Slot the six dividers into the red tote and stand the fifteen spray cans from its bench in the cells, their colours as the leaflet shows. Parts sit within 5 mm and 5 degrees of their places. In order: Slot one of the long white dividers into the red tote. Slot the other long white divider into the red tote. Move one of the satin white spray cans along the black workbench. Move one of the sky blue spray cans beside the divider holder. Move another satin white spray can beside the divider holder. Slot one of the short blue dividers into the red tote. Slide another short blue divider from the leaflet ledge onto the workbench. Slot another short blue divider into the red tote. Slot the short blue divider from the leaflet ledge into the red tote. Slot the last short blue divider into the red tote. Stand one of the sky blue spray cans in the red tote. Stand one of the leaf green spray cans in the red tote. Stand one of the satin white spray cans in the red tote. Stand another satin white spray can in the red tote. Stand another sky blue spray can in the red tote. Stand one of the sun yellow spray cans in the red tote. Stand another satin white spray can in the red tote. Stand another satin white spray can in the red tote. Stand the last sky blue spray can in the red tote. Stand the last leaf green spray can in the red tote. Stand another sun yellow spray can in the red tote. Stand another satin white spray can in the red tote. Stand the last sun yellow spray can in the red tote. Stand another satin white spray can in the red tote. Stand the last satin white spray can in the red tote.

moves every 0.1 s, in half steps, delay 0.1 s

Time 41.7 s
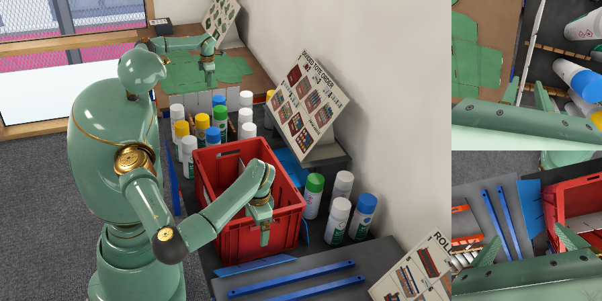C540 R523746449502600500468501595110e467705403 L480769697501600499527499404032e412710671

hold
L498502499
L497522501
L495542501502500501500
L497550501
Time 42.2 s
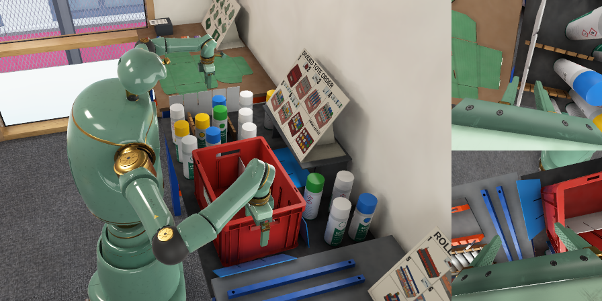C540 R523746449502600500468501595110e467705403 L480774697500600500526500404032e413711671

L498546499
L498540499500498500500
L498532499
L498518499
hold
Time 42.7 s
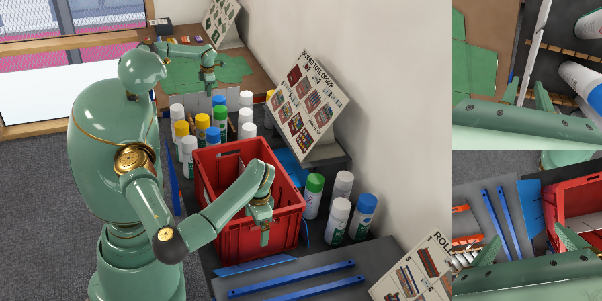C540 R523746449502600500468501595110e467705403 L479784697500600501527501404032e414712671

hold
L500498500500500500468
hold
hold
hold
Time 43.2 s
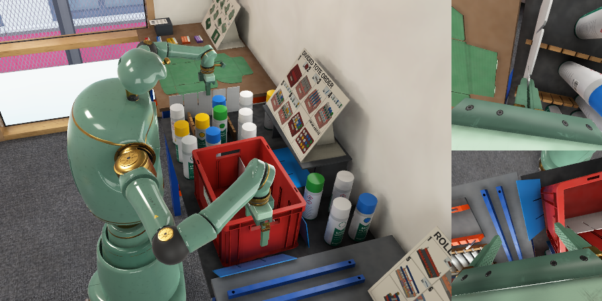C540 R523746449502600500468501595110e467705403 L479784697500600501527501404002e414712671

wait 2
R517500480 L500474500
R537500457 L500448500500502500500
R555500439 L498426499500504500500
R561498432 L500414500500508500500
R553498441 L500404500500512500500
